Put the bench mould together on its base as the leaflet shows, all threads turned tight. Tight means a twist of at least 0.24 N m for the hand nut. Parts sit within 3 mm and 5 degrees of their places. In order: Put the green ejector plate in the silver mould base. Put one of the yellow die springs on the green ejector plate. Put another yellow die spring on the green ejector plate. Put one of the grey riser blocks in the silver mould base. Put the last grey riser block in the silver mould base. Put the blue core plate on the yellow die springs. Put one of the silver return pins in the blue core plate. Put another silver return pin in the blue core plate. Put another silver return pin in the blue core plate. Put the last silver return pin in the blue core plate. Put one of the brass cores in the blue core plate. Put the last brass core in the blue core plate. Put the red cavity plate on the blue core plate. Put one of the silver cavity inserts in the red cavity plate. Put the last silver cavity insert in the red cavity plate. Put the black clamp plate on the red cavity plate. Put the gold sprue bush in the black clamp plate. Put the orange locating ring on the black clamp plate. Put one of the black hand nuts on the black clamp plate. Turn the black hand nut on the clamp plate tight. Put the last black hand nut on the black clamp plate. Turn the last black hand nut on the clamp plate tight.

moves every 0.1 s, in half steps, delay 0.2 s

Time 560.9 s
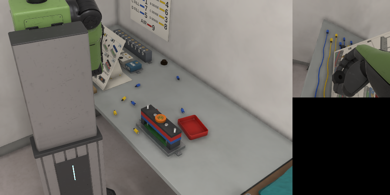C537 R407735667502600497478504597028t515525624i524568625m506568625r490542556e442704583

R575474428497518494500
R575478428497518494500
R575482428496520493500
R576486426496522493500
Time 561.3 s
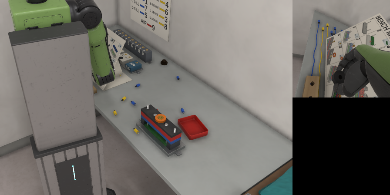C537 R423730651505600495491506599028t515525624i524568625m506568625r490542556e457706572

R576488426496524493500
R573488426497524494500
R573492426499524493500t503518495r500501500
R570496432497522491500
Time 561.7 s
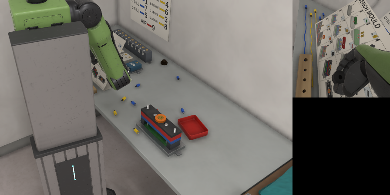C537 R439727635508599492509507599028t515525624i524568625m506568625r490542556e476702562

R563500439496520493500
R547502454499514496500
R533504465499510496500
R516502482
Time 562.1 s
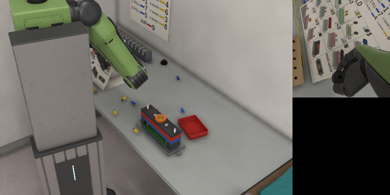C537 R451727623511599490521508597028t516525624i524568625m506568625r490543556e493693554

hold
R500500500
hold
hold
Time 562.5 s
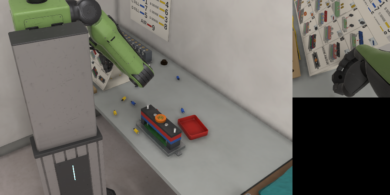C537 R453727621512599489523508597028t516525624i524568625m506568625r490543556e496691553

B499500494
B496500482
B493500468
B490500456
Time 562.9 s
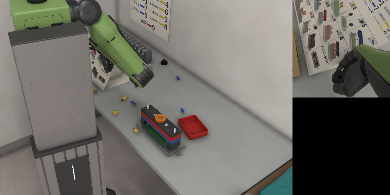C537 R455727620512599488525508596028t516525624i524568625m506568625r490543556e497691550

R503498497 B488501446
R503500497 B486501438
B485501431
B484501428
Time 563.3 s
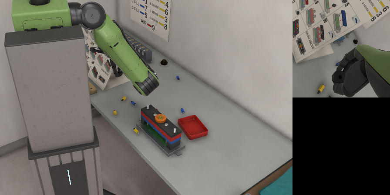C537 R475728604509599487542508590028t516525624i524568625m506568625r490543556e502691532

B484501424
B484501426
R498498499500502500500 B484501427
Rt501517495 B485501433
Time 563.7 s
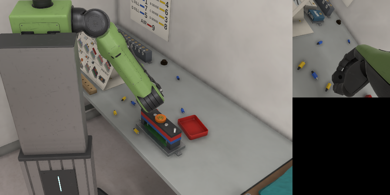C537 R495728581506599485562508578028t516525624i524568625m506568625r490543556e505691504

B487501441
B489501450
B491501461
B494500473
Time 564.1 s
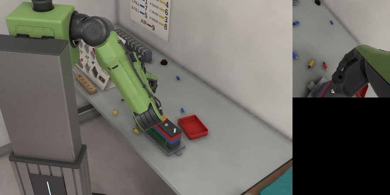C537 R506727560503599484575508566028t516525624i524568625m506568625r490543556e502691482

R499500504 B497500486
R499500506500498500500
hold
hold
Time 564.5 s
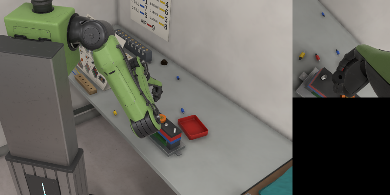C537 R508727556502599484577508564028t516525624i524568625m506568625r490543556e501691476

R500498498
hold
hold
hold
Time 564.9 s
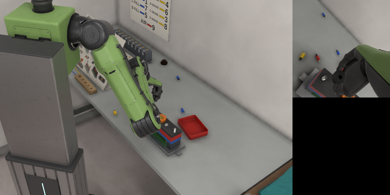C537 R508727556503599484577508564028t516525624i524568625m506568625r490543556e501691476

R500498510506500501500
R501498518512502502500
R500504524516500503500
R502512527517500505500
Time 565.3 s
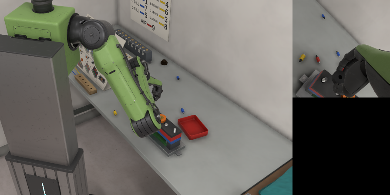C537 R508727558502599488577506563028t516525624i524568625m506568625r490543556e501691476

R501518520515498504500
R500518512510498504500
R499512506
R500504502502500500500
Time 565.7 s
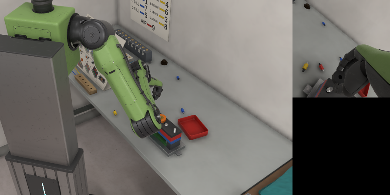C537 R508731563499600499576502565028t516525624i524568625m506568625r490543556e501690474

hold
Rt501517496m499491497
R498500500500498500500
R495502495500494498500
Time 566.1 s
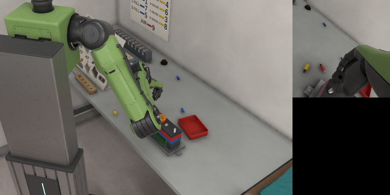C537 R508731563499600499576501565028t516525624i524568625m506568625r490543556e501690474

R491504491502488498500
R488506486502484498500
R488506484502484498500
R488504486500486498500
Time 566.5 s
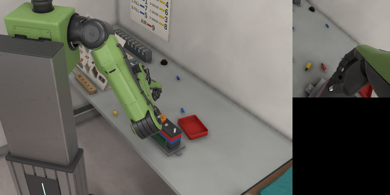C537 R506732561500600501570500572028t515525624i524568625m505568625r490543556e502688470

R489504490500488500500
R493508495500492500500
R496512497500494500500
R498516500500494500500
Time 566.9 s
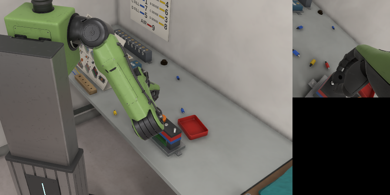C537 R505734559500600501564499577028t515525624i524568625m505568625r490543556e503685467

R500520500500494500500
R500514500
hold
R502502500
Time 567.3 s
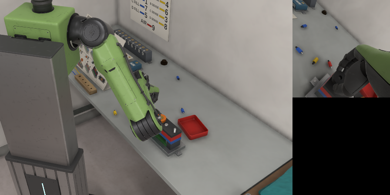C537 R504737559500600501561499579028t515524624i524567625m505567625r490543556e501685466

hold
Rt501514497i499493498m500494498
Rt500505499i500498499m500498499
Rt500499500i500501500m500501500
Rt500498500i500502500m500502500
Rt500497500i500503500m500503500
Rt500496500i500504500m500504500
R500500500t500490500i500510500m500510500r500498504
Rt500493500r500497506
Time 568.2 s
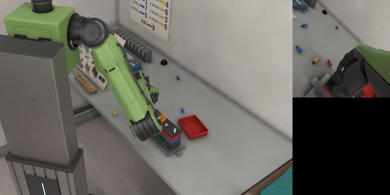C537 R504737559500600501561499579036t515520624i524571625m505571625r490543556e501685466

Rm501506500r500497507
Rr500499506
R500500502
R499500516498504500500m500501500
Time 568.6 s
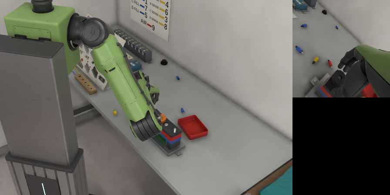C537 R504737559500600501561499579051t515513624i524580625m506579625r490540564e501685466

R499498530498510502500r500500501
R501498535498510502500
R505500529498506500500
R510500524500506500500t500503500
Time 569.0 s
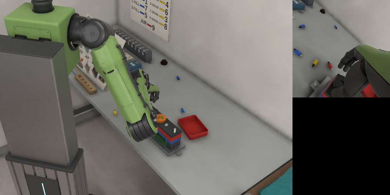C537 R504737564499600500565501576054t515511624i524580625m506580625r490540566e496692472

R515500519500506500500t499505500
R518500517500506500500t498507500
R520500513500508500500t496509499
R523500508500510500500t494510499
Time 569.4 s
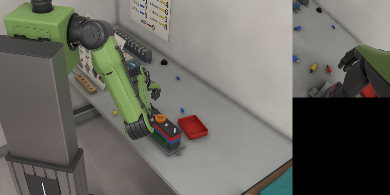C537 R507737569499600499569501572057t519507625i524580625m506580625r490540566e495695477

R524502502500510500500t493509499
R523502496500510500500t491506499
R522502491500510500500t491503500
R520502487500510498500t492499500
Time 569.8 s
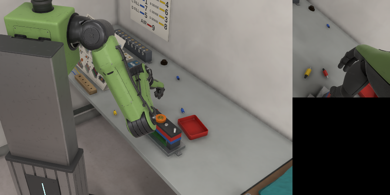C537 R511737570499600500575501566046t518519624i524580625m506580625r490540566e498694479

R519502483498510498500t494496500
R513502480498508500500t497494500
R509500479500506500500t499493501
R505500479500504500500t499491501
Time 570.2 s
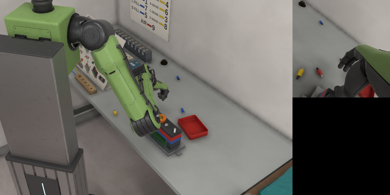C537 R515737567499600499580501560044t511521623i524580625m506580625r490540566e501692478

R501500480t500489501
R495500481500498500500t501488501
R491500482500494500500t503488501
R484500485500490500500t505487501
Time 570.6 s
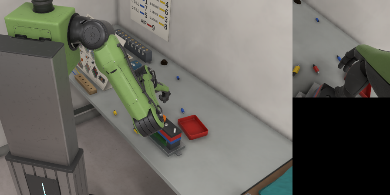C537 R515737564499600499580501560045t510520624i524580625m506580625r490540566e503689475

R481498493502488500500t507489500
R480496499502488500500t507492500
R479496503500488500500t508496500
R479498507500488500500t508500500
